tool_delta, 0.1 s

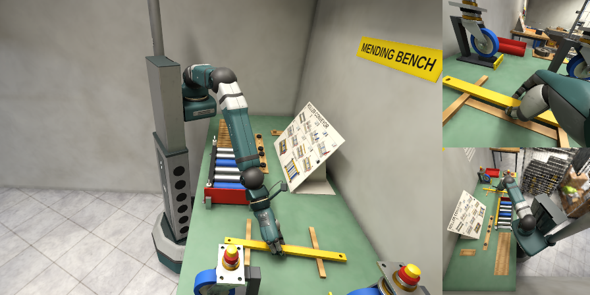R 206 629 436, 51 85 -10, -20 1 -98, 10, tips 15 28 125, 15 63 126, 7 44 75. Base. Camera 654, 1 52 86, 100 -2 0

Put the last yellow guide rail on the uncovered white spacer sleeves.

R500500500500500500490t501510497i502490497m500500496 B500500500
